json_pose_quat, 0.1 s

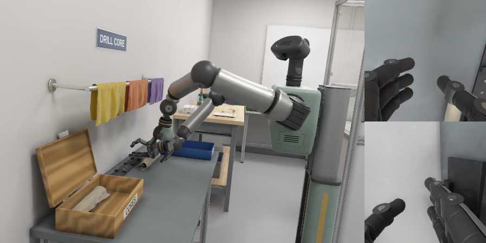R 816 -131 51, 95 1 -30, -30 -1 -95, 32, tips 0 -36 142, 23 8 155, 0 14 156, -23 9 156. L 607 102 116, 13 0 -99, 99 2 13, 31, tips 0 25 145, 23 -23 147, 0 -23 146, -23 -23 146. Base. Camera 209 1459 534, 21 -96 -17, -97 -23 7
{"right": {"position": [0.816, -0.131, 0.051], "rotation": [0.421, -0.575, 0.563, -0.417], "gripper": 0.032, "thumb": [0.000, -0.036, 0.142], "index": [0.023, 0.008, 0.155], "middle": [0.000, 0.014, 0.156], "ring": [-0.023, 0.009, 0.156]}, "left": {"position": [0.607, 0.102, 0.116], "rotation": [0.045, 0.699, 0.712, 0.046], "gripper": 0.031, "thumb": [0.000, 0.025, 0.145], "index": [0.023, -0.023, 0.147], "middle": [0.000, -0.023, 0.146], "ring": [-0.023, -0.023, 0.146]}, "base": [0.000, 0.000, 0.000]}

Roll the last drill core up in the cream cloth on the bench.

{"right": {"position": [0.822, -0.132, 0.048], "rotation": [0.426, -0.574, 0.558, -0.421], "gripper": 0.033, "index": [0.023, 0.009, 0.155], "middle": [0.000, 0.016, 0.157]}, "left": {"middle": [0.000, -0.024, 0.146], "ring": [-0.023, -0.024, 0.147]}}
